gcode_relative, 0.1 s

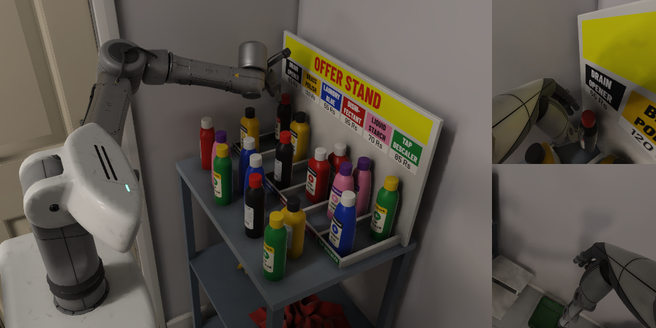R 489 -464 436, 0 0 -100, 100 0 0, 104, tips 9 -10 133, 25 112 135, 7 113 135, -11 113 131. L 724 654 190, 47 -8 -88, -18 -98 -1, 34, tips 14 -25 134, 25 -76 136, 7 -74 135, -12 -46 61. Base. Camera 68 -439 826, 37 73 -58, 89 -45 0

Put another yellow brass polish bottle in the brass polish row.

T1 G91 G1 X-0.5 Y0.0 Z0.2
T2 G91 G1 X-20.0 Y-1.1 Z1.8 A1.4 B5.6 C-3.0 S46.8
T2 M100 (ring) 0.0 0.6 1.4
